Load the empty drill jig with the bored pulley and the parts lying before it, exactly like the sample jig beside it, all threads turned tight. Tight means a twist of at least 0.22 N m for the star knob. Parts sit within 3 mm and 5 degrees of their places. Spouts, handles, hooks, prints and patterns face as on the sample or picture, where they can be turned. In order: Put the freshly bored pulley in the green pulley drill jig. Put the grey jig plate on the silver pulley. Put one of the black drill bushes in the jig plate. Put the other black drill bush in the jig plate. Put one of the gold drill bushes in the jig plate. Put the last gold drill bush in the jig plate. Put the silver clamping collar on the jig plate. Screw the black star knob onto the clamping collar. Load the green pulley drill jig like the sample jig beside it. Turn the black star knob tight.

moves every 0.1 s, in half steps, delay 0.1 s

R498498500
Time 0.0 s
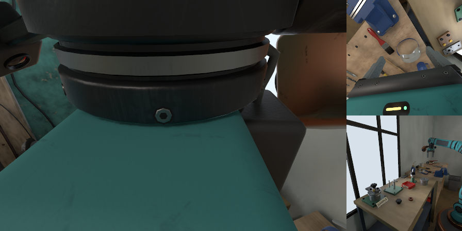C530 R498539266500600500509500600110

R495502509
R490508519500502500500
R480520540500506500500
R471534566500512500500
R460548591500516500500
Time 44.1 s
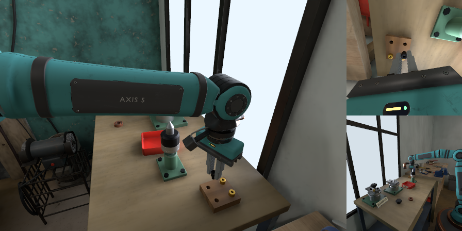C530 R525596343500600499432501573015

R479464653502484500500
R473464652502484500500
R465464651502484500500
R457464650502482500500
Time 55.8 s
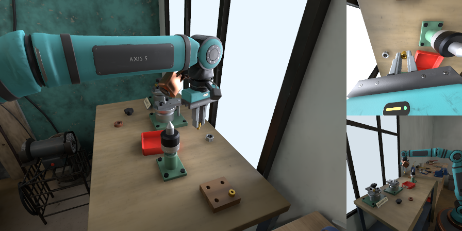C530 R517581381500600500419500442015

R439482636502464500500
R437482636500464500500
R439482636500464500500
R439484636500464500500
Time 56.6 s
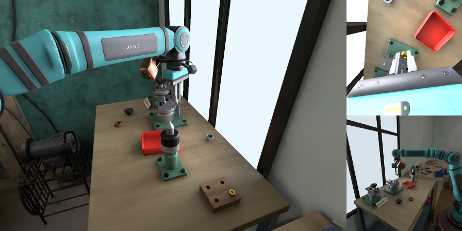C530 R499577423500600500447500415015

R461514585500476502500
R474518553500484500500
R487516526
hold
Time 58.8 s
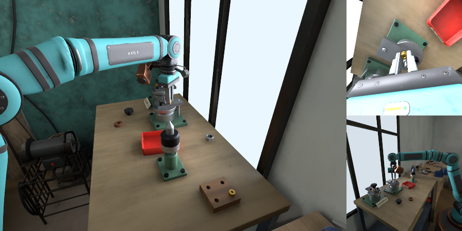C530 R493586434500600500457500410015

R498520498
R498522498
R498518498
hold
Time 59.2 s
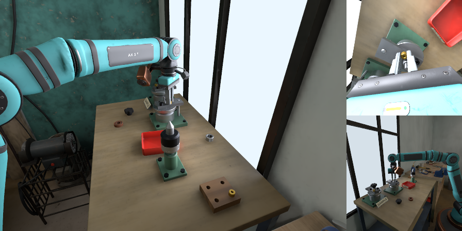C530 R494588434500600501457500410015

R498506498
R498500498
R498498498
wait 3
R498498496500500500513
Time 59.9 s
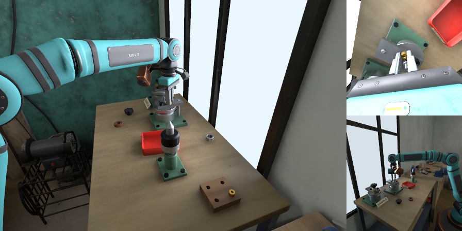C530 R494588434500600500457500410015

hold
hold
R496496498
hold
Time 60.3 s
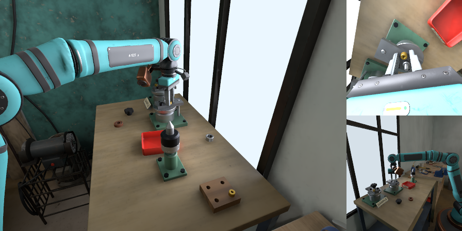C530 R493589434500600500457500410028

hold
hold
R498486498
R500476496
R504468483
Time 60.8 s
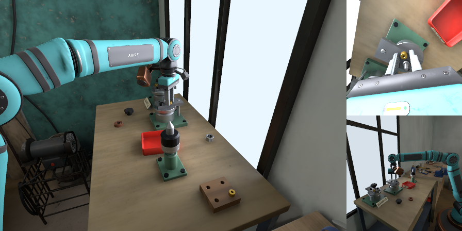C530 R493587434500600500457500410028

R512468466
R525470437
R538474407
R547480382
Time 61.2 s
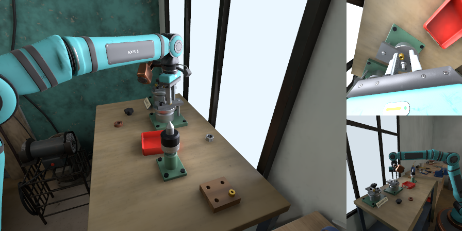C530 R497583427500600500457500410028

R553484367500500498504
R554488361
R556492359
R558492356
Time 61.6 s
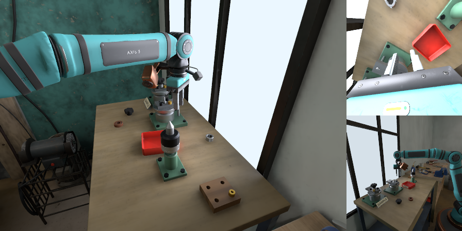C530 R505582407500600501457501410032

R558494356
R558494356
R556496359
R558498358
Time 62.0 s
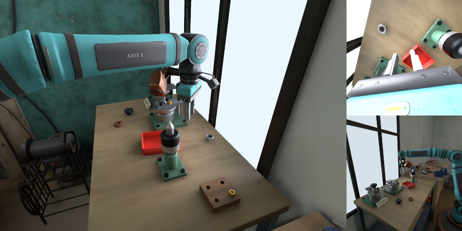C530 R514581385500600501457501410032

R558498356
R558502356
R558506356
R556510359
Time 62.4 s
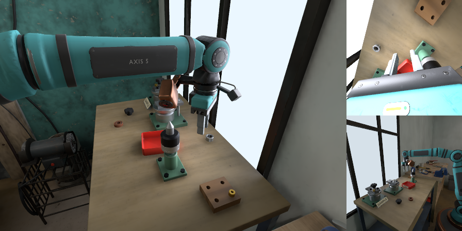C530 R524582364500600501457501410032

R556516359
R554526361
R555540365
R547558382
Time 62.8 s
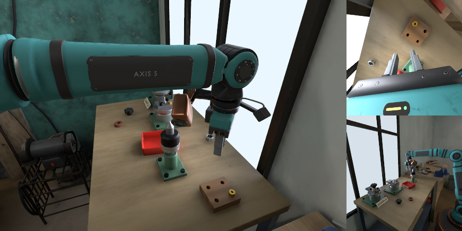C530 R532585343500600501457501410032

R539570403
R525566435
R512554462
R504532483
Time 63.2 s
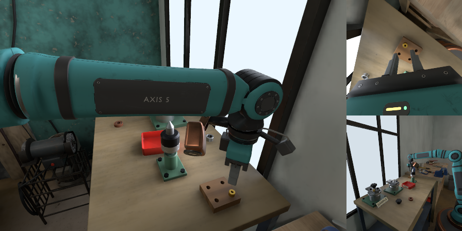C530 R538596330500600501457501410032

R499516494
hold
hold
hold
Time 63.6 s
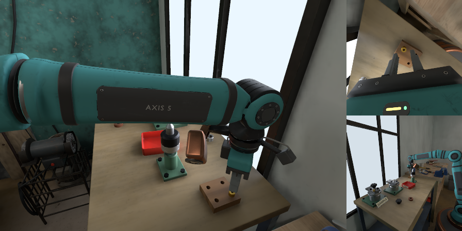C530 R538598330500600500457500410032

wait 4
R498508500
R498522500
R498538500
R498548500
R496548500
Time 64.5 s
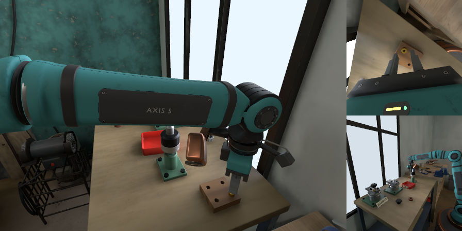C530 R538602330500600500457500410032

R498540500
R498526498
R498514498
hold
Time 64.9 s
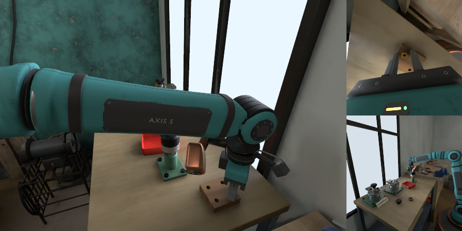C530 R538608330500600500457500410032

hold
hold
R498496498500500500468
hold
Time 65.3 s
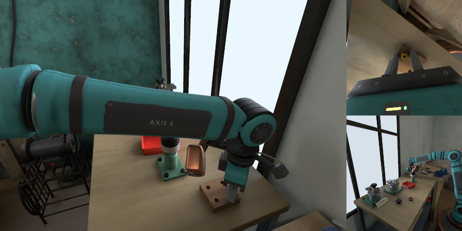C530 R538609330500600500457500410028

hold
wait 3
R498484500
R498470500
R498452500
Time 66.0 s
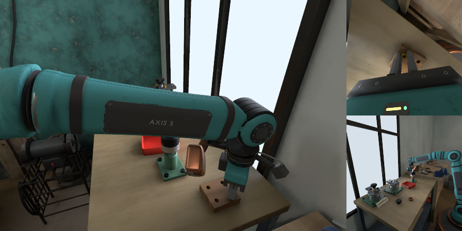C530 R538608330500600500457500410015

R496436502
R488416517
R476398537
R462396569
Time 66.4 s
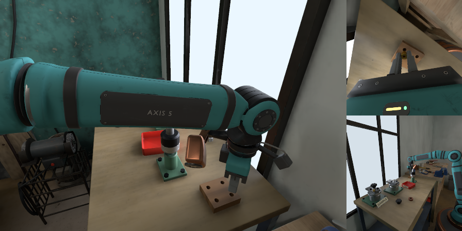C530 R537599332500600500457500410015

R448406595
R439428616
R430446629
R427460635
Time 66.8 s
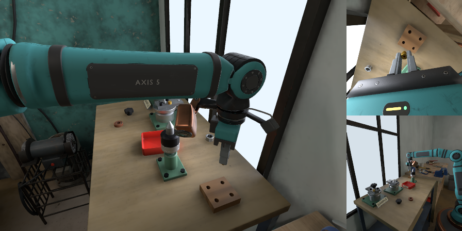C530 R530585346500600500457500410015

R425468637
R423476640
R423478640
R423480640
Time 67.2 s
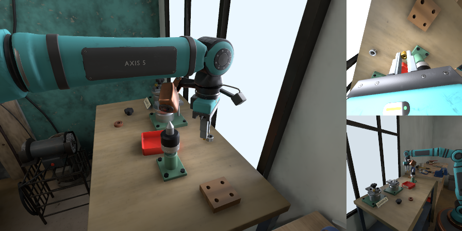C530 R519581367501600499457500410015

R423480640502500502500
R425480639
R423480640
R424480642
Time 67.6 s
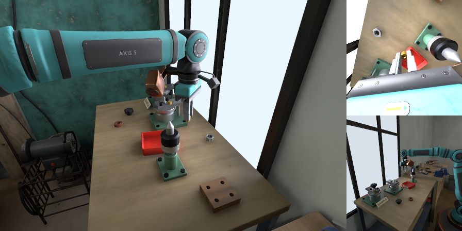C530 R508578388500600500457500410015

R424480642
R424482642
R426482641
R423486640
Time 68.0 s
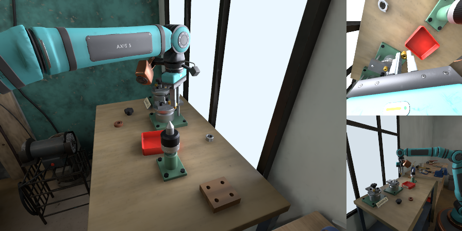C530 R497575410500600500457500410015

R425492639
R429504631
R435518618
R452530586
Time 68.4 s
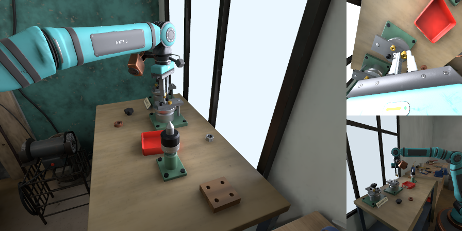C530 R486575431500600500457500410015

R470534552
R485526524
hold
R496504500
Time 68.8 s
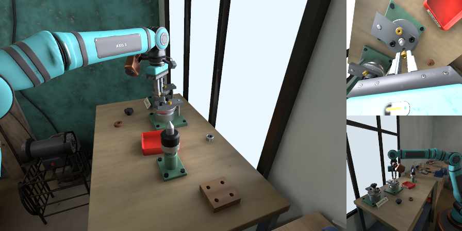C530 R481580440500600500457500410015

hold
hold
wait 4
R498504498
R498514496
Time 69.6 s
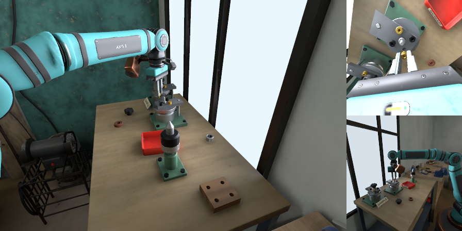C530 R481580440500600500457500410015

R498522496
R498526496
R498522498
R498518498
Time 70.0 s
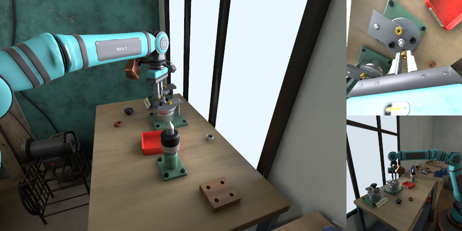C530 R481584440500600500457500410015

hold
hold
hold
hold
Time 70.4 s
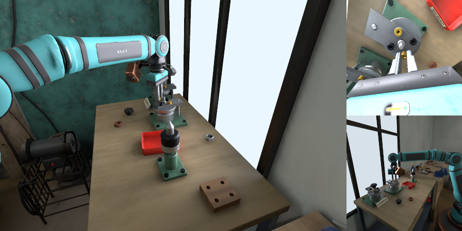C530 R481586440500600500457500410015

R498506498
R498514498
R498520498
R498522498
R498518498
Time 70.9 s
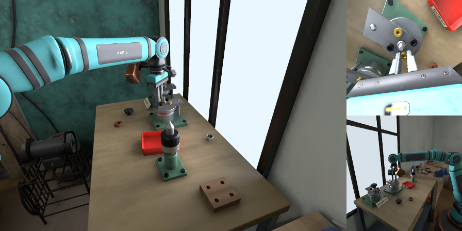C530 R481588440500600500457500410015

R498510498
R498504498
R498498498
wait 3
R498498498500500500513
hold
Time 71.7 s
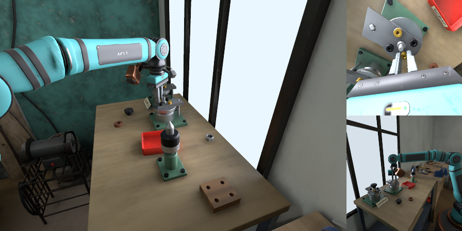C530 R481588440500600500457500410017

hold
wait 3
R498484498
R500470496
R507450491500502498500
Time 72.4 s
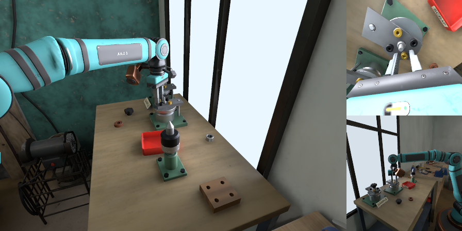C530 R481588440500600500457500410028

R520440482500504500500
R548452462500506500500
R576478441500508500500
R600504424500508500500
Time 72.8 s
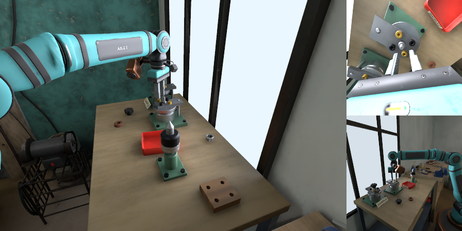C530 R485580437500600500455500411028

R615520412500510500521
R620528408500510498500
R624530405500510498500
R624532405500510498500
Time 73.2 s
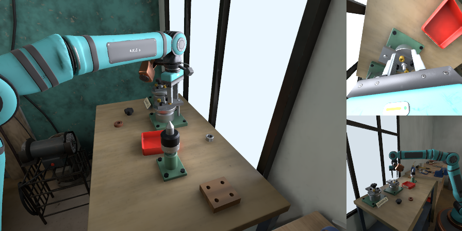C530 R502583425500600500451500413049

R624532405500510500500
R624530405500510500500
R620532408500510498500
R605546419498510498500
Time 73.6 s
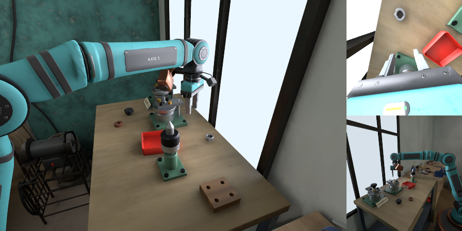C530 R521589411499600501446500416049

R585560434498510498500
R555562455
R529556474
R511536489
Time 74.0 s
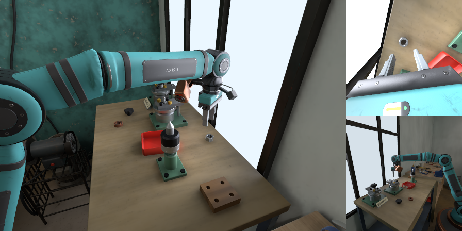C530 R535597401500600500442500418049

hold
hold
hold
hold
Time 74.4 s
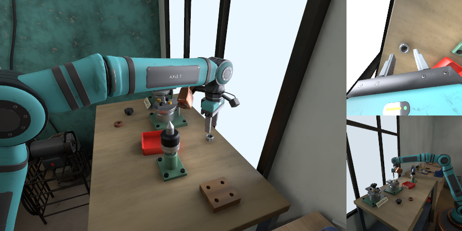C530 R536601400500600500442500419049

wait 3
R498506498
R496520498
R496538498
R496550498
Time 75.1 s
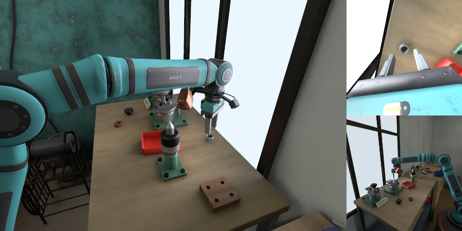C530 R535604400500600500442500419049

R498548498
R498540498
R498524498
hold
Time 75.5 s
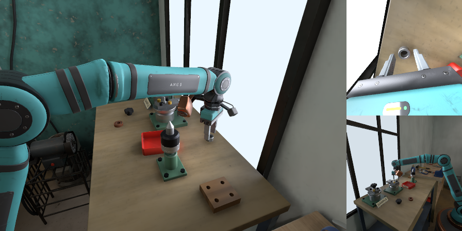C530 R535611400500600500442500419049

hold
hold
R498498498502500500460
R498498498502500500460
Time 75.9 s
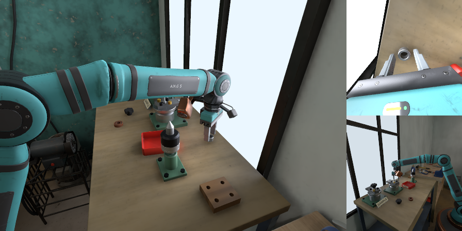C530 R535612400500600500442500419036

R498496498500502500463
hold
R498496498500500500500
hold
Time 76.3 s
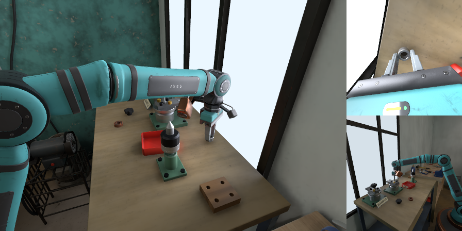C530 R535612400500600500441500419032

hold
hold
R500486498
R498472500
R491448505
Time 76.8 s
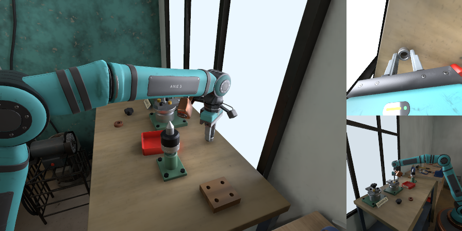C530 R535611400500600500442500419032

R478426515
R457408531500498500500
R435400546500496500500
R416406560500494500500
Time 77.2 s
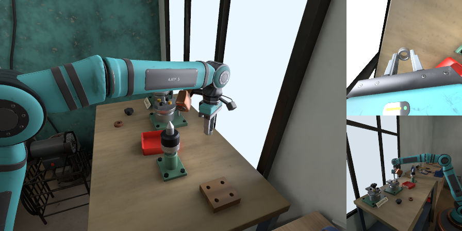C530 R532601403500600500442500418032

R405412569500494500500
R398422574500494500500
R394428579
R392436579500494500500
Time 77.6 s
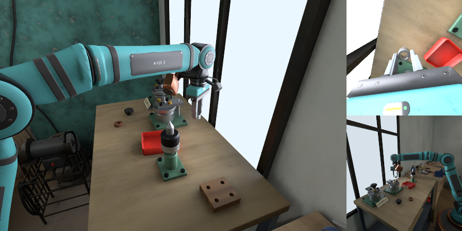C530 R518588413500600500445500417032

R391438581
R389440581502494500500
R391444581
R396456576502496500500
